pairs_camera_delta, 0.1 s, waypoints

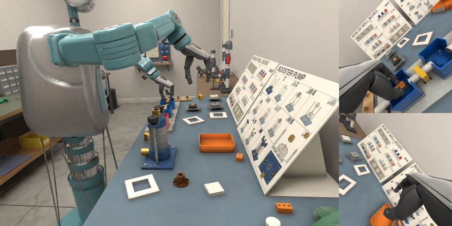R 110 -123 818, 7 95 32, 97 -14 18, 33, tips 15 13 124, 15 80 125, 6 44 74. L -11 -76 1253, 7 95 31, -99 3 12, 6, tips 15 -31 125, 16 -60 126, 7 -44 69. Base. Camera 382, -7 -95 -31

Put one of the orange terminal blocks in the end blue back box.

R: position x=+0 y=+0 z=+0 rotation rx=-0.1 ry=+0.6 rz=+0.2 thumb thumb_x=+0 thumb_y=+0 thumb_z=+0 middle middle_x=+0 middle_y=+0 middle_z=+0 | L: position x=+0 y=+2 z=+0 grip=-6 thumb thumb_x=+1 thumb_y=-6 thumb_z=-1 index index_x=+1 index_y=+6 index_z=-1 middle middle_x=+0 middle_y=+0 middle_z=+0 | base forward=+0 left=-1 turn_left=+0.0
